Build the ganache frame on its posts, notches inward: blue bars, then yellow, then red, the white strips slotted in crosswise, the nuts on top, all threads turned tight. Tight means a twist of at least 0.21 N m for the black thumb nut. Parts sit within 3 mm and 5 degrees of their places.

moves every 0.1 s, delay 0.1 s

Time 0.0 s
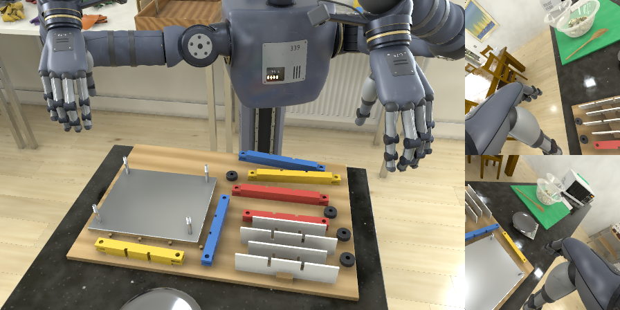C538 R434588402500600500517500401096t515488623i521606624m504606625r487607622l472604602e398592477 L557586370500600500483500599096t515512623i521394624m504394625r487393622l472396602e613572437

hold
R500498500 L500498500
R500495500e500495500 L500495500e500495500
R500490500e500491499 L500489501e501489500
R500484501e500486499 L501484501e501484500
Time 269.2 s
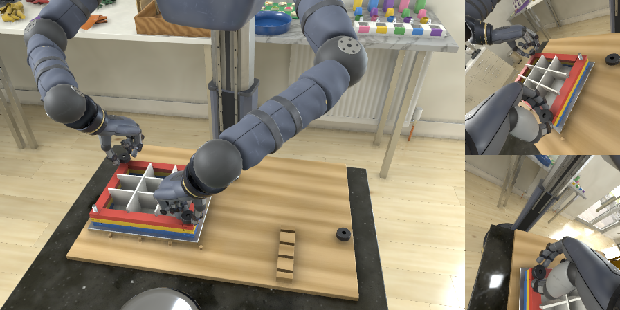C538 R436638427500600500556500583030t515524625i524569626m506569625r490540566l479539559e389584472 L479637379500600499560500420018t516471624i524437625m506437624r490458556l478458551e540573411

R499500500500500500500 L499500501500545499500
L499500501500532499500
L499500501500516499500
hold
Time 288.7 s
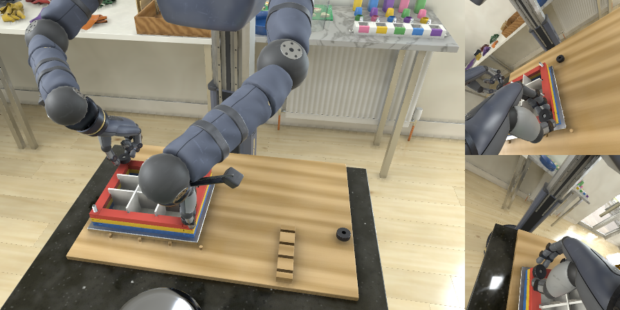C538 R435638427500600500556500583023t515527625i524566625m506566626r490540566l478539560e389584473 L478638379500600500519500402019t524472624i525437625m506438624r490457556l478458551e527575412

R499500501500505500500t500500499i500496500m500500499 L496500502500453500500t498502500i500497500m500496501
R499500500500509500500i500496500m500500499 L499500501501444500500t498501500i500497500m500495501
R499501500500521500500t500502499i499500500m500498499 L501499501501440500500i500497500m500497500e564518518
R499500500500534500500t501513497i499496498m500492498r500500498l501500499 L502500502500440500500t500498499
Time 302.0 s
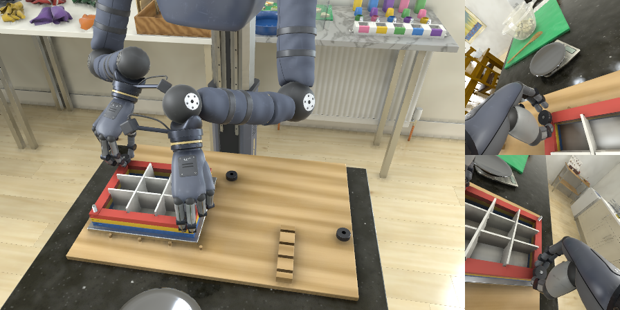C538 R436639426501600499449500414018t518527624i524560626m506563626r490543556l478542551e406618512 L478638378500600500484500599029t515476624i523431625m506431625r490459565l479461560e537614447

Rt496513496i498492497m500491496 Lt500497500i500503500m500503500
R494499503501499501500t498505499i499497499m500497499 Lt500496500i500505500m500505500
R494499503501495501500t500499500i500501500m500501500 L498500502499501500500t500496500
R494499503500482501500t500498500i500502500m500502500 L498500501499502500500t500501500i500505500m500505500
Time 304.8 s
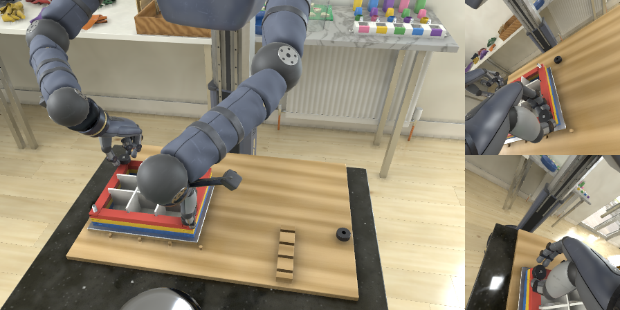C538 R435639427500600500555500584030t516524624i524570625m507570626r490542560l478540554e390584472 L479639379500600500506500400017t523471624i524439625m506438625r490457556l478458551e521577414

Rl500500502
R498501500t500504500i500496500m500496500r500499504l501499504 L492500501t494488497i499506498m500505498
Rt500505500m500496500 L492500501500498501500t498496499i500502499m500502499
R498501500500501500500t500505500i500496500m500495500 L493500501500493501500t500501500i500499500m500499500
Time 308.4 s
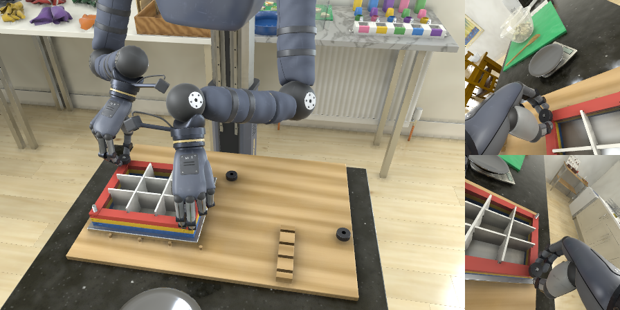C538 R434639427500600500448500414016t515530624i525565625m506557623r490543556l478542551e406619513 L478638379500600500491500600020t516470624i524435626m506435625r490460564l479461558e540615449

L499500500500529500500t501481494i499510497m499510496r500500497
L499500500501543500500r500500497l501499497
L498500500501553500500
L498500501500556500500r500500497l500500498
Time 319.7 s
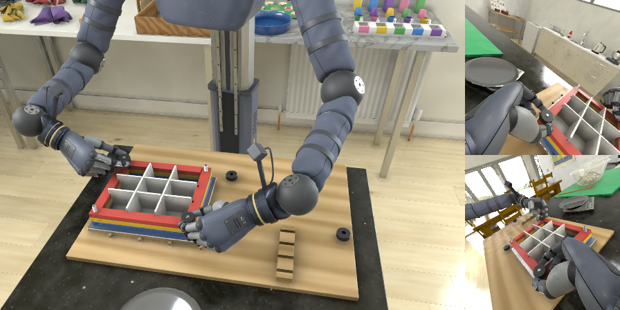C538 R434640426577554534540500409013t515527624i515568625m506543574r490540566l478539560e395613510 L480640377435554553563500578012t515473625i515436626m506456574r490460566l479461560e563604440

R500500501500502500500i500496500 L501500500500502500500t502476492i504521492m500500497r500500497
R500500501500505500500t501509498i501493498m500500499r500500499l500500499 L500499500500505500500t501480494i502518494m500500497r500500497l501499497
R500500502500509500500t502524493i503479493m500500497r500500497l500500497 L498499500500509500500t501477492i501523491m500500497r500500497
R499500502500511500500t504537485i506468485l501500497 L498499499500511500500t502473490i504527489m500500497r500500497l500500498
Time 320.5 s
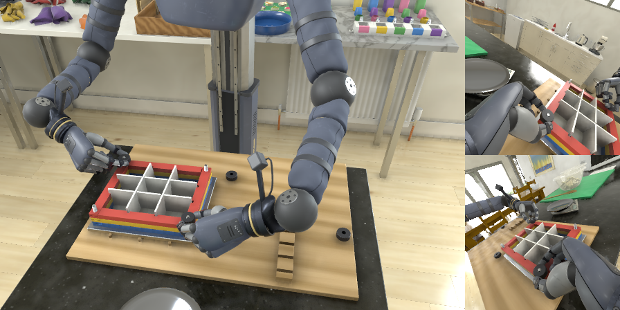C538 R435640426582554517520500402009t514530624i516565625m506544570r490540562l479540556e397616521 L480640377447554566578500563010t516472624i515436625m506456566r491460559l479460553e553599430

Rm500500497r500500497l500500498 Lt503467487i506531486
R500500500 L499500502500501500500t503464484i507534483m500499498r499499499l500499499
Rt507537483m500500497r500501497l500500498 Lt504461481i507537480l500499499
L499499502r499499499
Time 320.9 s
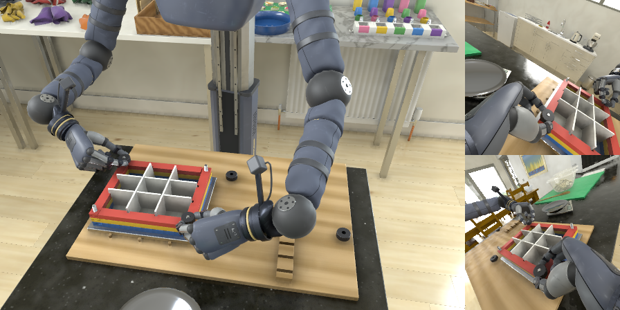C538 R435640426583554515517501401009t514530624i516565625m506544566r490540559l479540553e397616522 L480640377449554567580500560010t516471624i515436625m507456563r490459557l478459552e552599429

Rt505529489i504472488 Lt502470488i505529487
Rt502510497i501490497m500500501r500500501 Lt501490497i502511497
Rt500499500i500501500r500499501l500500501 Lt500501500i500499500r500500501
Rt500498500i499502500 Lt500502500i499498500l500501501
Rt500497500i500503500m500500501 Lt500503500i500497500
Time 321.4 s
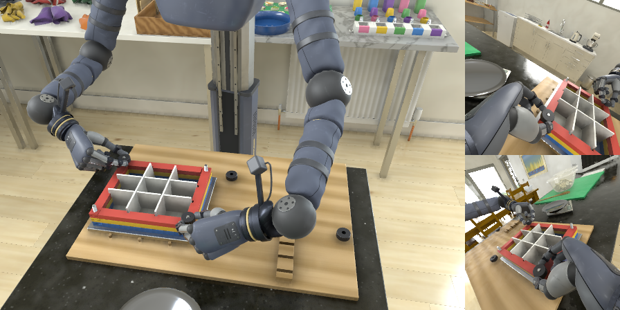C538 R434640426583554514517501401012t514527624i516566625m506544566r491540558l479540553e397616522 L480639377450554568580500560013t515473625i515434625m507455563r490458557l478458551e552599429

R500500500t500497500i500504500 Lt500504500i500497500
Rt500497500i500503500 Lt500505500i500495500m500501505r500502503l501501503
Rt500497500i499501500m500500502r500500502l500500501 Lt500503500i500497500m500500506r501503504
Rt501498500i499500500m500500504l501499503 Lm500500506r500501506
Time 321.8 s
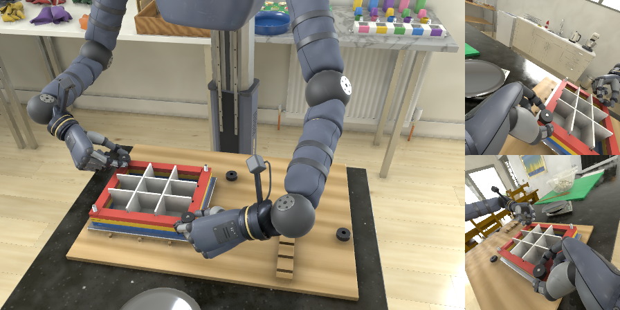C538 R434640426583554514517500401017t514524624i516570625m506544566r490540558l478540553e397616522 L479639377450554568580500559019t515477625i515430625m507456565r490459559l478459553e552599429

Ri499500500m500500506r500501504l501498503 Lm500500506r500500504l500500502
Rm500500505r500500504l501498503 Lm500501505
R500500500500499500500t501500501i500501500m500500502r500500504l500499502 L501500500500499500500r500500502l500500502
R500500500500497500500m500500502l500500502 L501501500500497500500r500500502
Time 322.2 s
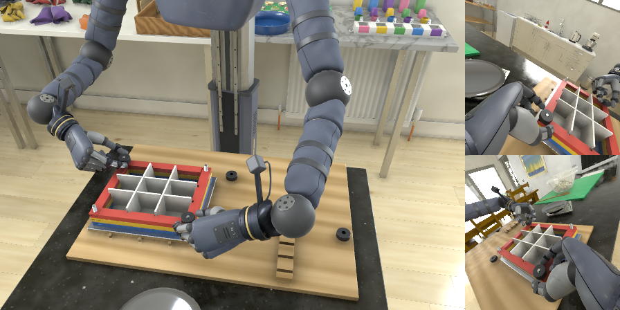C538 R434640426583554514517500401019t514523624i515570625m506543572r491540563l479538557e397616522 L479639377450554568580500559020t515478624i515429625m507456573r490460564l478460556e552599430

R501500499500492500500r499500502 L501501501500492500500t500499500m500500501l500500502
R501500498500487500500 L501500502500487500500r500500501
R501500498500484500500r500500501l500501501 L502500502500484500500
R501499498500485500500 L502499502500484500500l500500501e524508521
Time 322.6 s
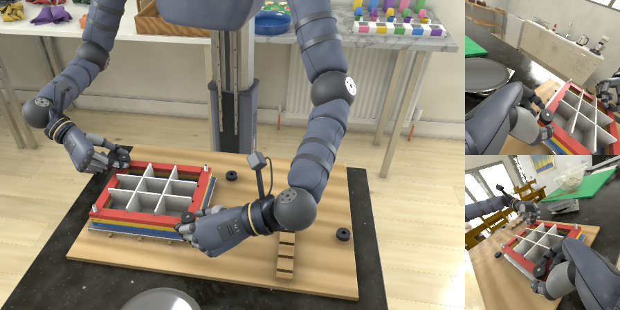C538 R435640426580554526530500405019t515523625i515571625m506543574r490540565l479538559e396614513 L480640378441554560571500570019t515477624i515429625m507457574r490460565l478460558e559603437

R500499499500490500500 L502499501500490500500
hold
L499500500l501501501
hold
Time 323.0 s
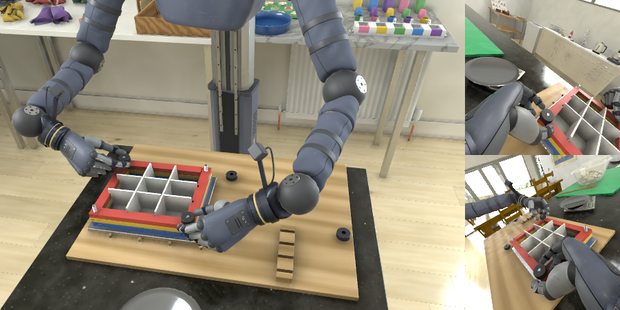C538 R435640426577554535542500409019t515523625i515571625m506543574r490540566l479539559e395613509 L480639377434554552562500578019t515477624i515429625m507457574r490460566l478460559e564604440

R500500500
hold
Rt500506500i500495500 Lt500495500i500505500
L500500501
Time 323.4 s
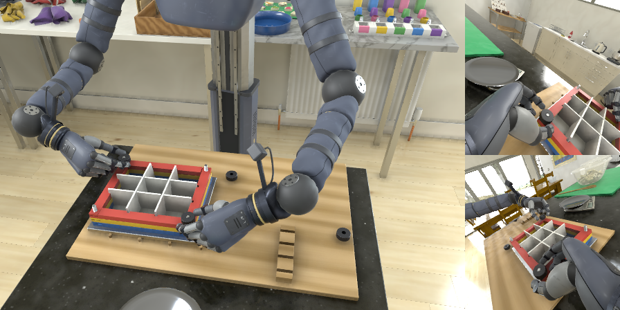C538 R435640426577554535541500409019t515523625i515571625m506543574r490540566l479539559e395613509 L480640377434554553563500578019t515477624i515429625m507457574r490460566l479461559e563604440

Rt500506500 Lt500495500i500505500
R500500500500501500500t500501500i500495500 Lt500501500i500505500
Rt500508498i500492498 L500499500500501500500t500493498i500507498
R500500500500501500500t502523492i503478492m500500498r500501498l500500498 Lt502478493i503521493m500500498r500499498l500500498
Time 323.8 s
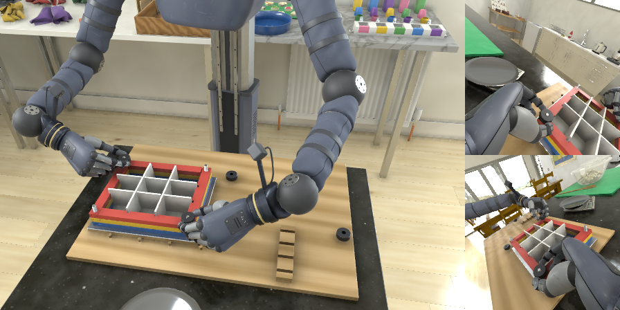C538 R435640426577554534541500409013t515527625i515567626m506543574r490540566l479539559e395613509 L480639378434554553563500578013t515474625i515434626m507457574r490460566l479461559e563604440

R500500500500501500500t504537484i506466484m500500497r500500497 L500500500500501500500t504464485i506533484m500500497r500500497
Rt505540481i507464482m500500497l501500497 L500500500500501500500t505461482i507536481m500500497l501500497
R499499500500504500500i507464482m500500497r500500497 L500499500500503500500i507537481m500500497r500500497
R498499500500508500500m500500497r500500497l501501498 L499499499500507500500m500500497r500500497l501499498
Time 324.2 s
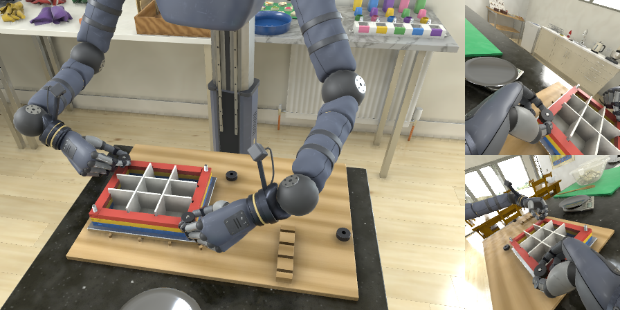C538 R435640426577554534540500408009t515530624i516565625m507543571r490540563l479539557e395614511 L480640378435554554564500577009t515470624i516435625m507457571r490460563l479461557e563603439

R498499500499510500500m500500497l501501498 L498499499500510500500m500500497l500500498
R498500500499512500500m500500497r500500497l500500498 L498499500500512500500t504466485i506534484m500500497r500500497l500500498
R498500500500512500500m500500497l500500498 L498500500500512500500t505465484i507535483m500500497l500500498
R499500500500511500500 L497500500500511500500t505464483i507537481m500500497r500499497l500499498
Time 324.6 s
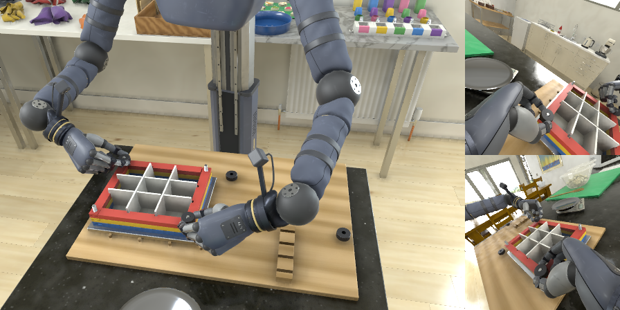C538 R435640427581554522526500403009t514530624i515565625m507544567r491540560l479540554e396616518 L480639377444554563574500567009t515470624i515435625m507456567r490460560l479460554e556600432

R499500500500509500500m500500497r499501498l500501498 L498499501500508500500m500500497l500499498
R499500500 Ll500499498
L498500502500502500500
Ri507463481m500501499r500501499l500501499 Lm500499499r499499499l500499499
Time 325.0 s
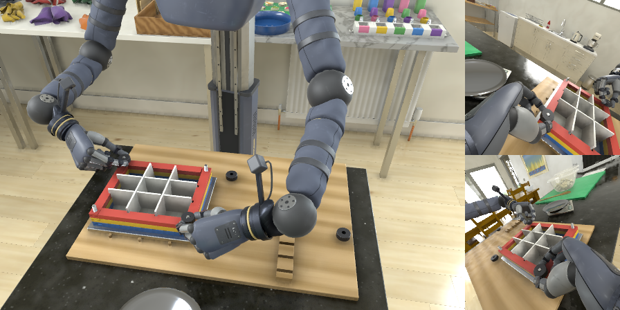C538 R435640427583554515517501402009t513530624i515565625m507544564r490541557l479541552e397616522 L480639377449554567580500560009t515470624i515436625m507456564r490459557l478459552e553598429

hold
Rt504521493i503480493 Lt502480493i504520493
R500500499499501499500t500499500i499500500m500499501r500499501l500499501 Lt499500500i500501500m500501501r501501501l500501500
Rt500498500i500501500 Lt500501500i500499500
Rt500498500i500503500 Lt500502500i500498500
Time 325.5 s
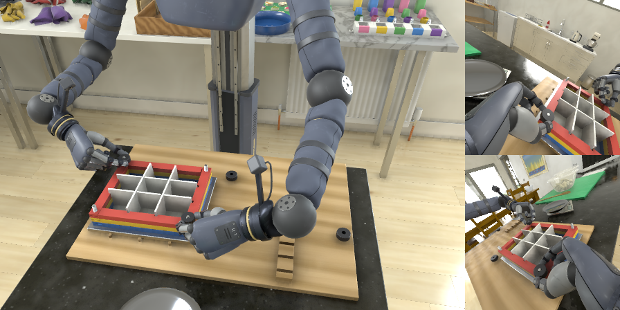C538 R435639426583554514517500401012t513528624i515566625m507544564r490541557l478541552e397616522 L480639377450554567580500560011t515472624i515435625m507456564r490459557l478459551e552598429

Rt500498500i500504500 Lt500503500i500497500
Rt501495500i500505500m500500502r500500502l501500501 Lt500505500i500495500m500500502r500500502l501500501
Rt502495500i500503500m500500506l501498503 Lt500505500i500495500m500500506r500501503l500501503
Rt502497500i500501500m500500506r500501504 L501500500t500503500i500498500r499500505l500501503
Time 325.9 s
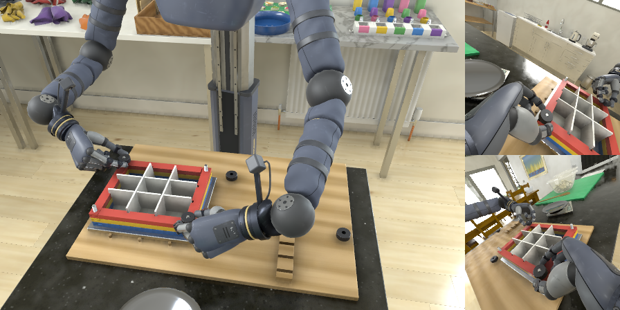C538 R435640426583554514517500401018t513524624i515571625m507543565r490540559l478540553e397616522 L479639378450554568580500559017t515476624i515430625m507457565r491460558l478459552e552598429

Rm500500506r500500504l500499505 L501500500500499500500t500501500m499500506r499500504l500501506
R500500500500498500500t501501500m499500505r500500504 L500500501500498500500m499500505
R500500499500494500500r500500503 L500500501500495500500t500499500r500500502
R501500498500489500500r500500502l500500502 L501500501500489500500r500500502l501500502
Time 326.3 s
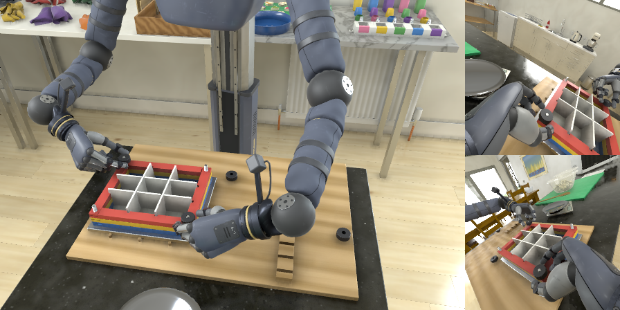C538 R435640426583554516519500402019t515522624i515571625m506543573r490540564l478539558e397616520 L479639378449554567579500561020t515478624i515429625m506457573r490460563l478461558e554600431

R501500498500486501500r500500502 L502500501500485500500r500500502
R501499498500484501500 L503500502500484500500r500500502
R501499498500487500500 L502500502500487500500
R500499499500493500500
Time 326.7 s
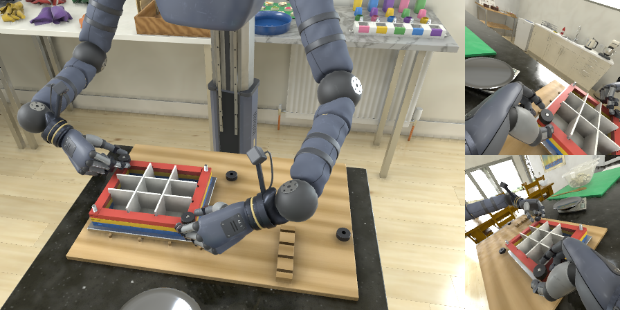C538 R435639426578554532538500408019t515523624i515571625m506543574r490540566l478539560e395613510 L480640378436554555565500576019t515477624i515429625m506457574r490460565l479461559e563604440

hold
hold
hold
R499500500t500504500i500495500 L500499501t500496500i500504500
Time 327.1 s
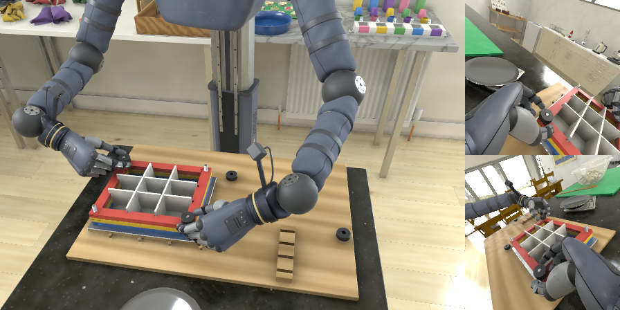C538 R435640426576554535542500409019t515523624i515571625m506543574r490540566l478539560e395613509 L480640378434554553563500578019t515477624i515429625m506457574r490460566l479461559e563604440

R499500501500501500500 L499499501
Rt500504500i500495500 Lt500496500i500504500
R499500500t500504500i500495500 Lt500496500i500504500
R499500500500501500500t500504500i500499500 L500500500500501500500i500504500
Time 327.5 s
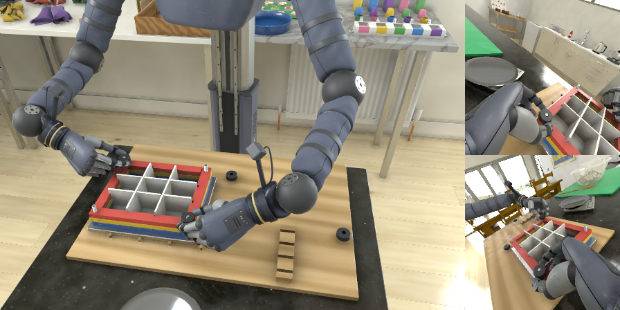C538 R435640426577554535541500409013t515527624i515568626m506543574r490540566l478539560e395613509 L479639378435554553563500578014t515473624i515432625m506457574r490460566l479461559e563604440

Rt499500500i500498499 Lt500502500i500505500
R500500500500501500500t501514496i502484495m500501499r500500499l501500499 L500500500500501500500t501487496i502513496m500499499r500499499l500500499
R500500500500502500500t503528489i505469487m501500497r500500497l501500497 L500500500500502500500t503472490i504527489m500500497r500500497l500500497
R499500501500505500500t505538482i507461481 L499500500500505500500t505461482i507536481
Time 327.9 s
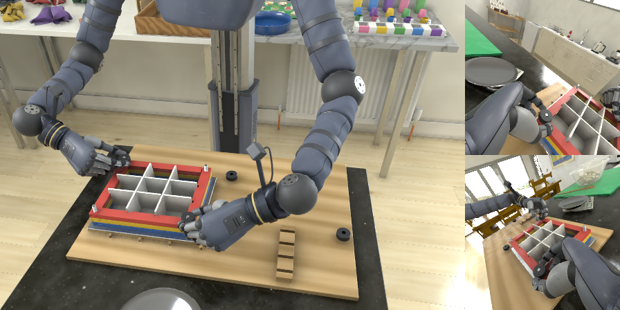C538 R435640426577554533540500408011t515528624i516566625m506543573r490541565l479539559e395613510 L479639378435554554564500577011t515472624i516435625m506457573r490460565l479461559e563604439

R499500502500509500500i507463481m500500497r500500497 L499499499500509500500i507535482m500500497r500500497
R499500502500511500500t504537482m500500497r500500497l501501497 L499499499500511500500t504461482i507536482m500500497r500500497l501499498
R499500502500511500500i507463481m500500497 L499499499500511500500m500500497l501499498
R499499501500511500500i507462481m500500497r500500497 L499499499500511500500m500500497r500500497l501499498
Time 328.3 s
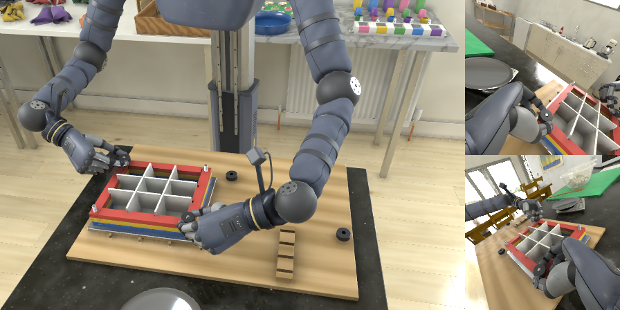C538 R434640426581554523527500404009t515530624i516565625m506543569r490540561l479539555e396615518 L479640378442554561573500569010t516472624i515436625m506457569r490460561l479460556e557601434

R499499501500510500500t505536483m500500497r500500497l500500498 L499499500500510500500m500500497l500500498
L499499501500507500500m500500497r500499497l500500498
R499500499499503500500t507535484m500500497r500501497l500500498
Lm500499497r500499498l500499498
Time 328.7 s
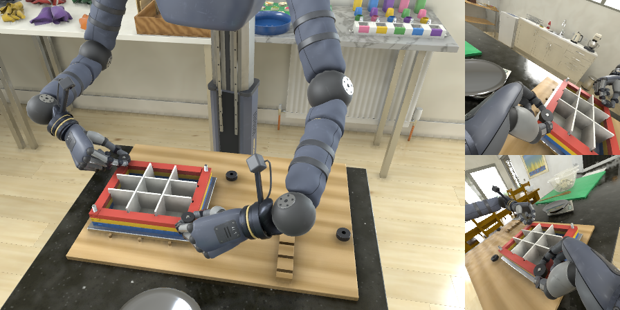C538 R435639427583554515517501402009t513530623i516565625m507543566r490540558l479540553e397616522 L480639377449554567580500560009t516471624i515436625m506457566r490460558l479460553e553599430

hold
Rt505528489i505470487m500501499l500501499 Lt502470488i505528488
Rt501510497i501489497m500501500l500501500 Lt501490497i502510497m500501501l500500501
Rt500499500i500501500m500500501r500500501l500500501 Lt500501500i500499500r500500501l500501501
Rt500498500i500502500 Lt500502500i499498500m500501502
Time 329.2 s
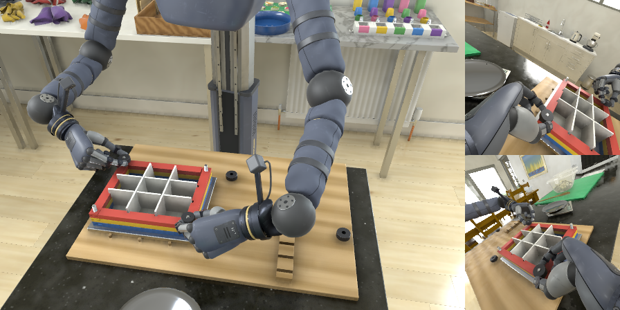C538 R434639426583554514517500401011t513529623i515565625m507544564r491541557l479541552e397616522 L480639377450554567580500560011t516471624i516434625m506456564r490459557l478459552e553599430

Rt500498500i500504500 Lt500503500i500498500m500500501
Rt500497500i500504500 Lt500504500i500497500
Rt501495500i500504500m500500504r500499503l500500502 Lt500508500i500494500m500500504r500500503l500500502
Ri500502500m500500506r500498503 Lt500505500i500495500m500500506r500500504
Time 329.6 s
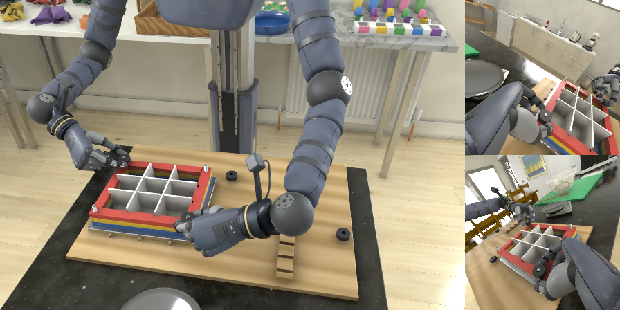C538 R434639426583554513516500401016t513525624i515570626m507544565r491541558l479540553e397616522 L479639378450554568580500559016t515475624i515431625m506457565r490459558l478460553e553599430

Rt501498501m500500506r500499506l500499505 Li500498500m500500506r500501503l501501505
R500500501m500500505 Lm500500505r500500502
Rm500500504l500499504 Lt500499500r500500502l501501504
R500500500500498500500r499500502 Lm500500502r500500502l500500502
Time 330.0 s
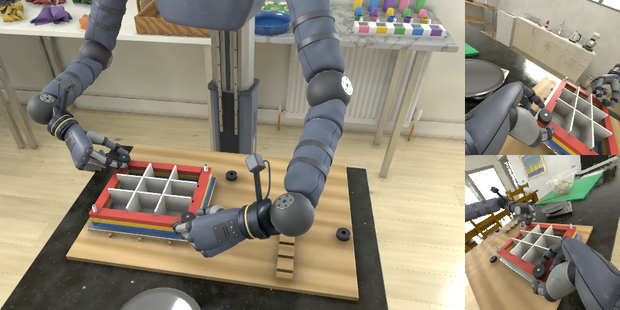C538 R434640426583554513516500401020t514522624i515571625m507543572r491540564l478539558e397616522 L479639378450554568580500559022t515479624i515427625m506457572r491460562l479461558e553599430

R500500500500496500500 Lr500500502
R501500499500492500500r500500502 Lm500499501r499500502l500500501
R501500498500487500500 Lr499500502
R501500497500484500500
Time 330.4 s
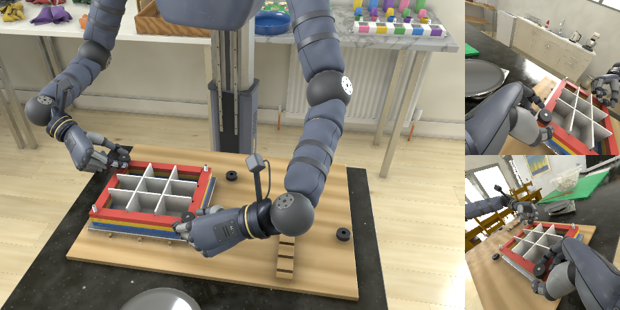C538 R434640427581554521525500403019t514523625i515571626m507543574r490540566l478539559e396615517 L479639378450554568580500560021t515479624i515427625m506457574r490460565l479461559e553599430

R500500497500485500500 Lr500500501
R500499499500490500500
R500499500
hold
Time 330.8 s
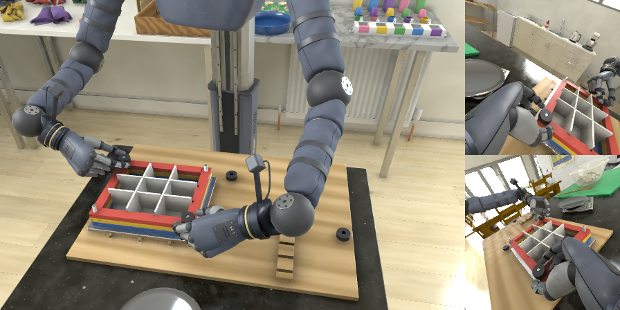C538 R434640426577554535542500409019t514523625i515571626m507543574r490540566l478539559e395613509 L479639378450554568580500560022t515479624i515427625m506456574r490460566l479461560e553599430

hold
Rt501505500i500496500
R501500500i500495500
R501500500500501500500t501505500i500495500
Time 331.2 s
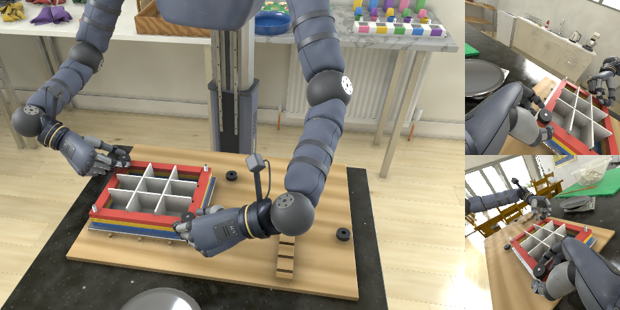C538 R434640426577554535542500409016t515525625i515569626m507543574r490540566l478539559e395613509 L479639378450554568580500560022t515479624i515427625m506456574r490460566l479461560e553599430

Rt500505500i500495500
R500500501500501500500t500501500i500499500
Rt501515495i502485495m500500499r500501498l501501499
R500500500500501500500t503529489i505471488m500500497r500500497l501501498
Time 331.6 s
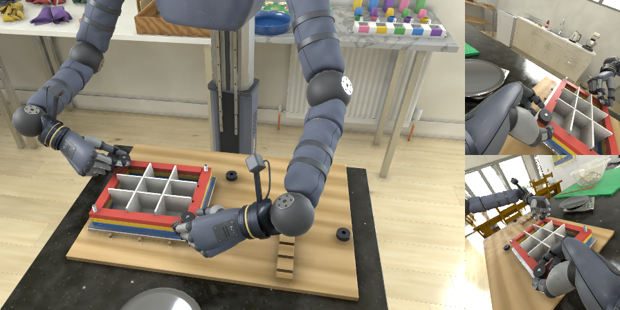C538 R435640426577554534540500409013t515527625i515567626m507543574r490540566l478539559e395613510 L479639378450554568580500560022t515479624i515427625m506456574r490460566l479461560e553599430

R500500500500502500500t505538482i507462481l501501497
R499499501500506500500m500500497r500500497
R498499501500509500500t505538482m500500497r500500497l500500498
R497499501500511500500i507463481m500500497l500500498
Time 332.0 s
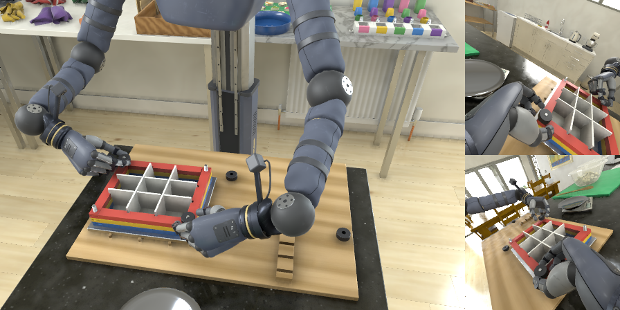C538 R435640427579554530535500406009t514530624i515565625m507544571r491540563l479540556e395614514 L479639378450554568580500560022t515479624i515427625m506456574r490460566l479461560e553599430

R497500501500512500500m500500497r500500497l500500498
R498500500500512500500
R498499500500511500500t507535483m500500497r500500497l500501498
hold
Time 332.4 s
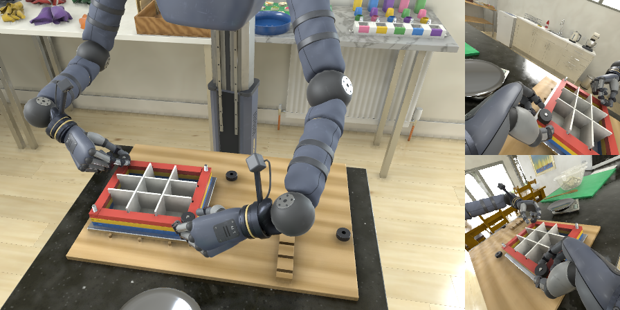C538 R435640427582554518521500402008t513531623i517566626m507544567r491540560l479540554e397616521 L479639378450554568580500560022t515479624i515427625m506456574r490460566l479461560e553599430

Rm500500497r499501498l500501498
hold
hold
Rt506527489i504469487m500501499r500501499
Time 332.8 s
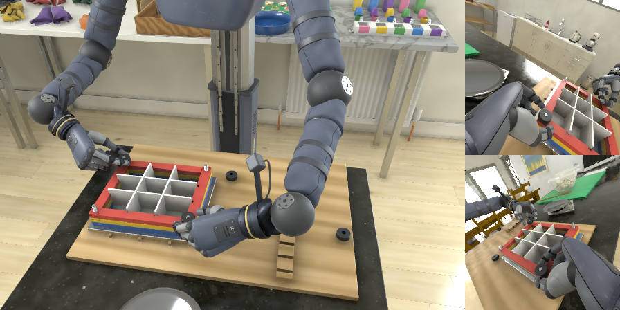C538 R435640427583554515518501402008t513531623i516566626m507544564r490541557l478541552e397616522 L479639378450554568580500560022t515479624i515427625m506456574r490460566l479461560e553599430

Rt501510497i501489497m500501500r501500500
Rt499500500i500501500m500500501
Rt500499500i501502500r500499501
Rt500498500i501503500
Rt500497500i500504500
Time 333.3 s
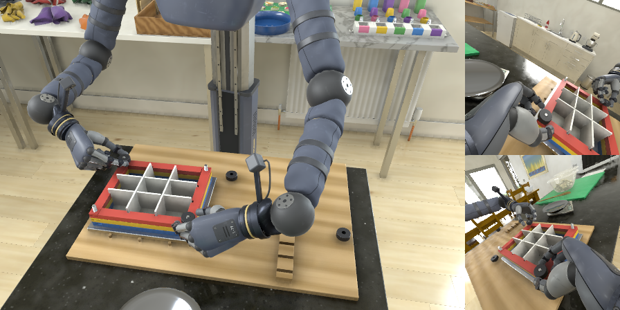C538 R435639427583554514517500401013t513528624i517568626m507544565r491540558l478541552e397616522 L479639378450554568580500560022t515479624i515427625m506456574r490460566l479461560e553599430

Rt501493500i499506500m500499504r500500502l500500503
Rt502493500i499503499m500500506r500501505l500499503
Rt502496501i499501500m499500506
Rm499500505r500499503l501498503
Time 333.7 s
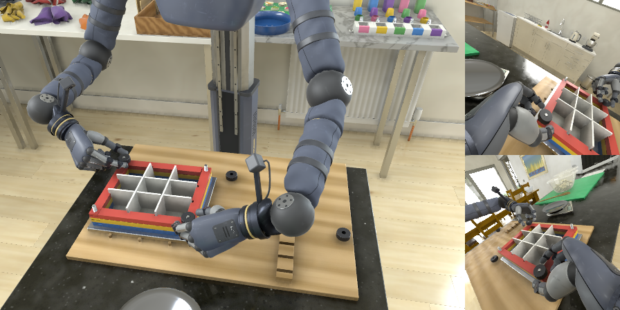C538 R435639427583554514517500401021t514521624i516573625m507543569r490540561l478540554e397616522 L479639378450554568580500560022t515479624i515427625m506456574r490460566l479461560e553599430

Rm500500504r500499503l501499503
Rr500500502l501499503
Rr500500502l500500502
Rr500500502l500500502
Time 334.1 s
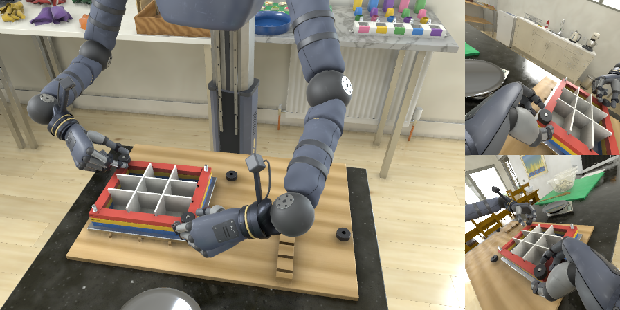C538 R435639427583554514517500401022t515521625i516573626m507543574r491540565l479539558e397616522 L479639378450554568580500560022t515479624i515427625m506456574r490460566l479461560e553599430

hold
Rt500502500i499498500 L500500500t500499500i500502500
R500501499500499500500 L500501499500498500500t500493499i500506499m500500499l500500499
R499501498500496500500 L501501499500496500500t500499500i500502500m500500501l501500500
R500500498500492500500 L502501500500492500500t501492499i501507499m500500499r500500499l500500499
R500500498500488500500 L502500501500488500500t500502501i500498501m500500501r500500501l500500501
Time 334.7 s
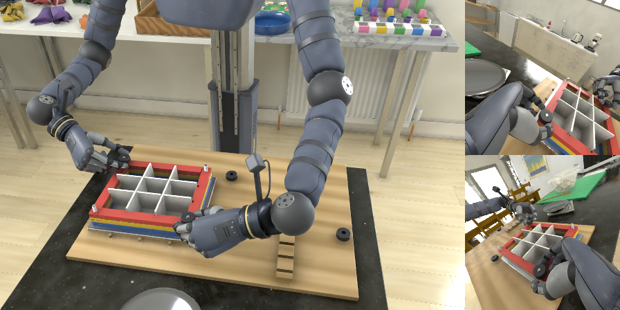C538 R434640426582554518521500402019t515523625i515571626m507543574r490540566l479539559e396615519 L479640377447554565578500563016t515475624i515431625m506456574r490460566l479461559e555600432

R501500498500485500500 L502500502500485500500
R501500498500485500500 L501500502500485500500t499504501r500500501e523508521
R501499498500490500500 L500500502500490500500t500502500
R500500499 L500500501l500500499
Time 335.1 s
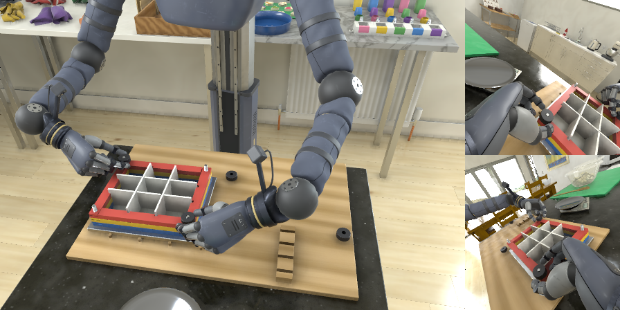C538 R435640426577554534540500408019t515523625i515571626m507543574r490540566l479539559e395613509 L480640378435554553563500577019t515477625i515429626m506456574r490460567l478461560e564604440

hold
R499500501
hold
hold
